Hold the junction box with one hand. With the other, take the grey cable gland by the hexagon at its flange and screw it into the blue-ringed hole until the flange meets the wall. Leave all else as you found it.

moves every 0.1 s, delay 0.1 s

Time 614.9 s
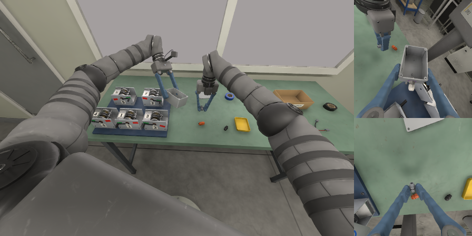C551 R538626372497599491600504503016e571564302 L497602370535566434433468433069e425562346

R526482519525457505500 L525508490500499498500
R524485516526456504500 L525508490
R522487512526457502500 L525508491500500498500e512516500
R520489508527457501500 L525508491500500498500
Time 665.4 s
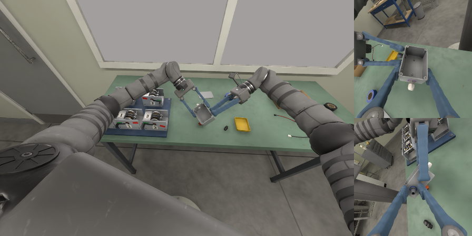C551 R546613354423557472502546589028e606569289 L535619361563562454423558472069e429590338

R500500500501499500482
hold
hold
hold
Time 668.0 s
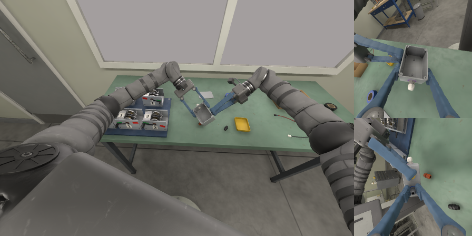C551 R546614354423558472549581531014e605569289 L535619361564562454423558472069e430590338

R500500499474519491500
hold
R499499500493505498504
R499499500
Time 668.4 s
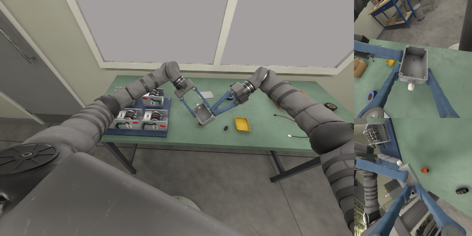C551 R546614354423558472561579496015e605569289 L535619361564561453423558472069e430590339

hold
hold
hold
hold
R499499500500500500516
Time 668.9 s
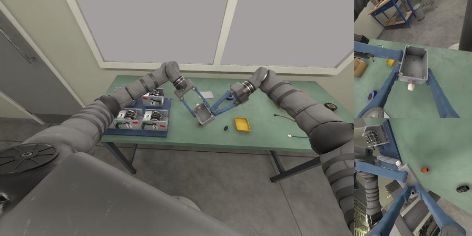C551 R546614354423557472561579493015e605569289 L535619361564561453423558472069e430590339

hold
hold
hold
R502499500500500500479
R504497501
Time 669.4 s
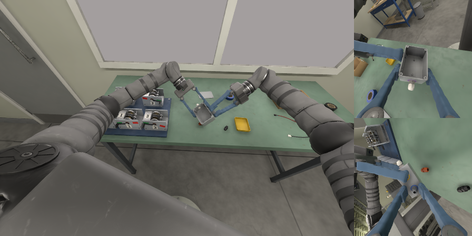C551 R546614354423557472561579493031e605569289 L535619361563562454423558472069e429590338

R510494503
R516489505500500500510 L500499500499500499500
R523486505501499500500 L502499502497499500500
R529484503504498501500 L505500507494495501500
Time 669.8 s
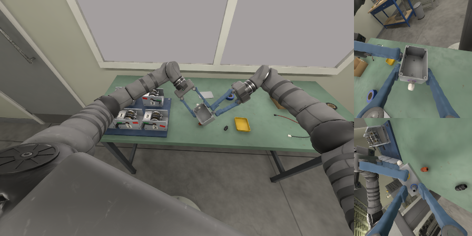C551 R549612354423557472561579493031e605567290 L535619361564562454423558472069e429590338

R537485497508495503500 L512501515488489503500
R546487490513493505507 L520503525482481506500
R552489483518490507500 L528505533477473509500
R557490477521489508500 L534507540474467512500
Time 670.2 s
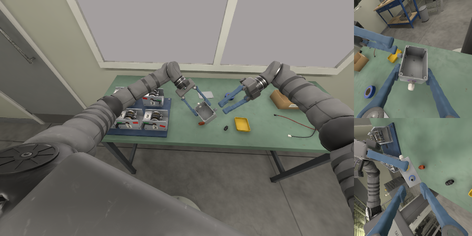C551 R559607354423557473559581501041e609563288 L538619365566559454425552459069e433590339

R559492474523488508500 L537508543474462514500
R560492472524488508500 L539509544475459517500e535503501
R556493473523488508500 L537511541479459518500
R551494476521489507500 L535512536483461517500
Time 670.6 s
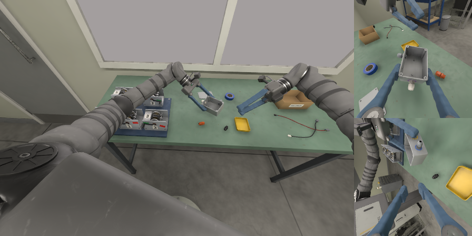C551 R578604347421557478550582528032e622561278 L549622377574557464442524422069e444591340

R541495481517491506500 L528513530488467514500
R529496486512494504500 L521515522492475510500
R518498491508496502500 L513517514496484507500
R509499495504498501500 L507519507
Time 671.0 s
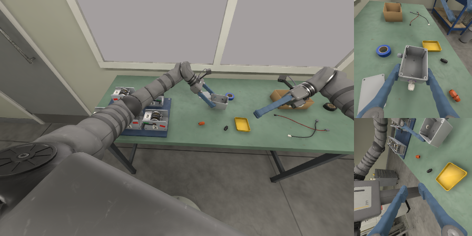C551 R592602340419555481541577549032e629560271 L559626388574565481474502404069e453591340

L502519503
L500518501
L500515500
L500512500
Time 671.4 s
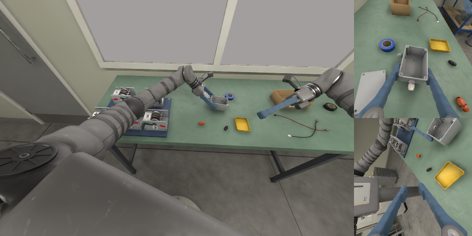C551 R594602339418555482539576553032e631560269 L560633389573567486481500402069e455593339

hold
L500504500
L500502500500500500527
L500501500
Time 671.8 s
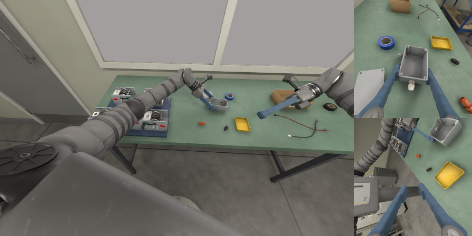C551 R594602339418555482539576553032e631560269 L560635389573567486480500402069e455594339

hold
hold
hold
hold
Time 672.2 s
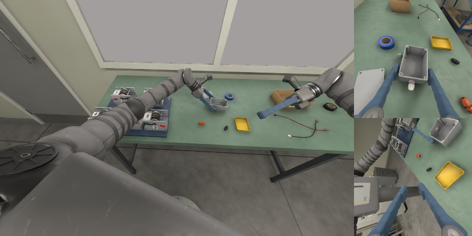C551 R594602339418555482539576552032e631560269 L560635389573567486481500402096e455594339

hold
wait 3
L498496500
L495491501
L489482502
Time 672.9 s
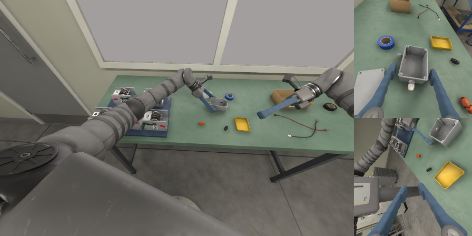C551 R594602339418555482539576552032e631560269 L560635389573567486480500402096e455594339

L484473503
L479464504
L475457505e478486507
L474453506
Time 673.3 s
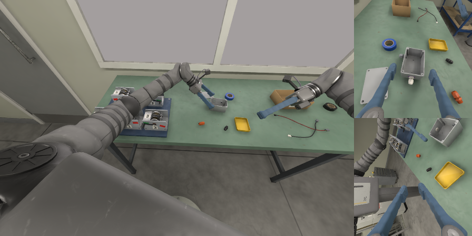C551 R594602339418555482539576552032e631560269 L555626390573567486481500402096e450591340

L474453505
L479461504
L485471503
L492484501
